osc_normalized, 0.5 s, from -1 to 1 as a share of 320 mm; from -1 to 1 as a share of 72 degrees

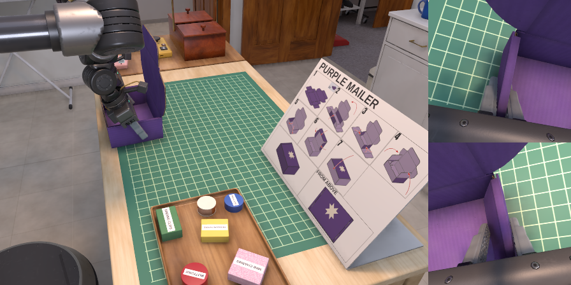R 520 -132 31, 43 -4 -90, -17 -99 -3, 33. L 559 84 23, 44 -7 -90, -17 -99 -1, 9. Base. Camera 259 -1010 624, 41 70 -58, 86 -50 0

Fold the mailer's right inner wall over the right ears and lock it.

[-0.005, -0.031, -0.012, -0.004, 0.000, -0.004, 0.73, 0.000, 0.000, 0.000, 0.000, 0.000, 0.000, 1.00, 0.000, 0.000, -0.001]
